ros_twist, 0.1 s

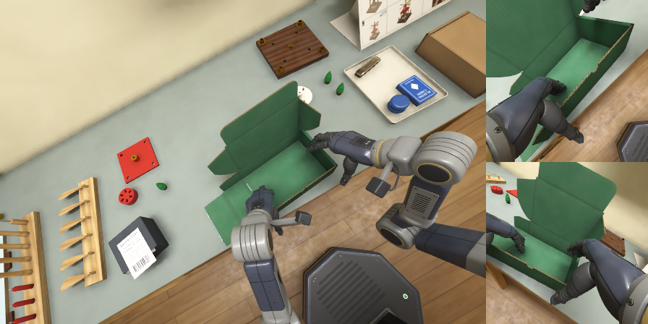R 490 -131 924, 12 28 -95, 99 -2 12, 96, tips 15 -12 123, 21 106 124, 4 106 125, -13 107 122, -28 104 102. L 499 45 834, -23 -9 -97, -88 45 17, 96, tips 15 12 123, 21 -106 124, 4 -106 126, -13 -107 121, -28 -104 102. Base. Camera 413 84 1484, 38 -9 -92, -62 -77 -18

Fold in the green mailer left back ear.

right_twist: {linear: {x: -0.006, y: 0.003, z: -0.009}, angular: {x: -0.35, y: 0.20, z: 0.28}}
right_gripper: {position: 0.096}
right_thumb: {thumb_x: 0.000, thumb_y: 0.000, thumb_z: 0.000}
right_index: {index_x: 0.000, index_y: 0.000, index_z: 0.000}
right_middle: {middle_x: 0.000, middle_y: 0.000, middle_z: 0.000}
right_ring: {ring_x: 0.000, ring_y: 0.000, ring_z: 0.000}
right_little: {little_x: 0.000, little_y: 0.000, little_z: 0.000}
left_twist: {linear: {x: -0.015, y: 0.022, z: -0.005}, angular: {x: -0.16, y: 0.00, z: -0.11}}
left_gripper: {position: 0.096}
left_thumb: {thumb_x: 0.000, thumb_y: 0.000, thumb_z: 0.000}
left_index: {index_x: 0.000, index_y: 0.000, index_z: 0.000}
left_middle: {middle_x: 0.000, middle_y: 0.000, middle_z: 0.000}
left_ring: {ring_x: 0.000, ring_y: 0.000, ring_z: 0.000}
left_little: {little_x: 0.000, little_y: 0.000, little_z: 0.000}
cmd_vel: {linear: {x: 0.000, y: 0.000}, angular: {z: 0.00}}
